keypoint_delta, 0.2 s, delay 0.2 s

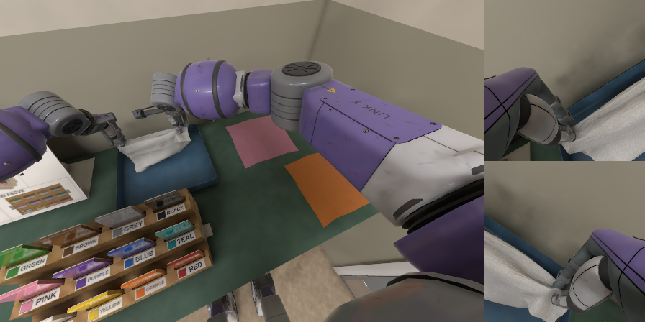R -229 410 438, 0 100 2, -40 -2 91, 1, tips 15 34 125, 22 49 125, 4 50 125, -13 47 122. L -410 408 370, -1 100 1, 40 2 -91, 0, tips 15 -38 125, 21 -51 126, 4 -52 126, -13 -47 121. Base. Head -15 55. Camera 541, 0 82 57, 100 0 0

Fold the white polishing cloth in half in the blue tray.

R507470484498500504502500496t501518494i499491496m500495498r500500500 L509470480500501500500501500t502481493i499510496m501505498r500500500 E501500
